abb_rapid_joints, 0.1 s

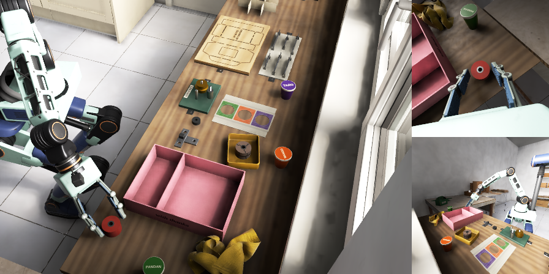R joints 61 28 -2 97 39 25 -55, 393 -556 757, 48 -38 -79, -63 -77 -1, 63. Torso joints 71. Base. Camera 672 -1063 1732, -3 65 -76, 100 6 2
MoveAbsJ [61.4,27.6,-2.0,97.3,39.4,24.9,-55.2], vmax, fine, tool0;
g_MoveTo 62.7;
Set_torso [71.4];
Set_base [0.0,0.0,0.0];

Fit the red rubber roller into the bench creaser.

MoveAbsJ [61.8,28.2,-1.5,97.4,39.9,24.2,-55.9], vmax, fine, tool0;
Set_base [-0.1,0.1,0.0];
